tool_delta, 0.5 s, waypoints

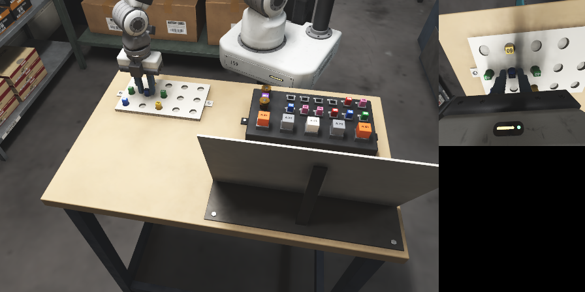R -224 648 775, 0 100 0, 98 0 -18, 24. Base. Camera 679, -1 76 65, 100 2 0

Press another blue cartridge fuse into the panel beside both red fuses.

R500500500500500500476 B500500500
